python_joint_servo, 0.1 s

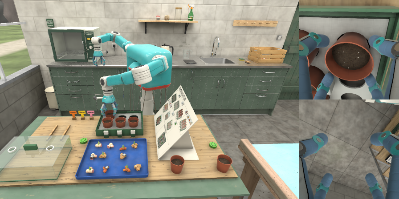R joints 72 101 -62 128 107 -87 -6, 327 -395 246, 0 -1 -100, 64 77 -1, 80, tips 0 -46 123, 46 0 123, 0 47 123, -47 0 123. L joints 79 63 -90 113 -99 78 -1, 420 281 88, 4 16 -99, 36 -92 -13, 75, tips 0 44 123, 44 0 123, 0 -44 123, -44 0 123. Torso joints 538. Base. Camera 648 1292 692, -41 -79 -45, -89 45 2
right.servo_j([1.262, 1.771, -1.083, 2.227, 1.867, -1.525, -0.102])
right.gripper.move(0.080)
right.move_thumb(0.000, -0.046, 0.123)
right.move_index(0.046, 0.000, 0.123)
right.move_middle(0.000, 0.047, 0.123)
right.move_ring(-0.047, 0.000, 0.123)
left.servo_j([1.386, 1.094, -1.565, 1.973, -1.727, 1.357, -0.014])
left.gripper.move(0.075)
left.move_thumb(0.000, 0.044, 0.123)
left.move_index(0.044, 0.000, 0.123)
left.move_middle(0.000, -0.044, 0.123)
left.move_ring(-0.044, 0.000, 0.123)
torso.move(0.538)
base.move(0.000, 0.000, 0.000)

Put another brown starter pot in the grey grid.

right.servo_j([1.261, 1.771, -1.083, 2.230, 1.865, -1.522, -0.100])
right.move_thumb(0.000, -0.047, 0.123)
right.move_index(0.047, 0.000, 0.123)
right.move_middle(0.000, 0.046, 0.123)
right.move_ring(-0.046, 0.000, 0.123)
left.servo_j([1.460, 1.188, -1.545, 2.007, -1.625, 1.393, -0.082])
left.gripper.move(0.082)
left.move_thumb(0.000, 0.048, 0.123)
left.move_index(0.047, 0.000, 0.123)
left.move_middle(0.000, -0.047, 0.123)
left.move_ring(-0.048, 0.000, 0.123)
torso.move(0.539)
